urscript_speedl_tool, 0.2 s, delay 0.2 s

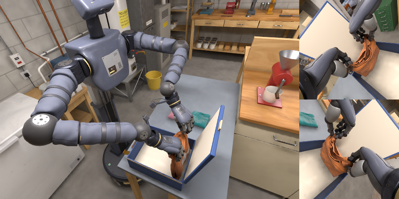R 53 640 374, 12 99 -6, 99 -11 9, 5, tips 17 39 123, 21 58 125, 4 59 125, -12 54 122, -27 55 110. L 111 626 487, 12 99 -6, -51 12 85, 2, tips 15 -41 122, 21 -57 124, 4 -58 124, -12 -55 122, -28 -56 109. Base. Camera 854, -6 64 77, 100 9 0

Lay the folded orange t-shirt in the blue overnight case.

speedl(in_tool([0.015, -0.027, 0.034, 0.00, 0.00, 0.00]), a=5) # right
rq_move(255) # right
set_thumb([0.000, 0.000, 0.000]) # right
set_index([0.000, 0.000, 0.000]) # right
set_middle([0.000, 0.000, 0.000]) # right
set_ring([0.000, 0.000, 0.000]) # right
set_little([0.000, 0.000, 0.000]) # right
speedl(in_tool([0.018, 0.030, 0.038, 0.00, 0.00, 0.00]), a=5) # left
rq_move(255) # left
set_thumb([0.000, 0.000, 0.000]) # left
set_index([0.000, 0.000, 0.000]) # left
set_middle([0.000, 0.000, 0.000]) # left
set_ring([0.000, 0.000, 0.000]) # left
set_little([0.000, 0.000, 0.000]) # left
set_base([0.000, 0.000, 0.00])
